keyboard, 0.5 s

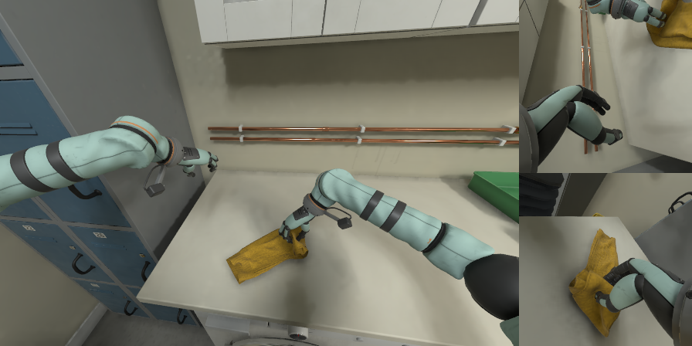R 89 446 323, 7 100 0, -100 7 -6, 10, tips 13 32 101, 17 52 104, 3 58 104. L -173 255 413, -21 81 54, -88 8 -46, 39, tips 12 -13 105, 18 -65 105, 3 -65 106. Base. Head 15 24. Camera 480, -2 54 84, 100 4 0

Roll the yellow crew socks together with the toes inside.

R> d2 r5 k1 j18 z21 thumb -1 -16 3 index 0 12 3 middle 0 4 1
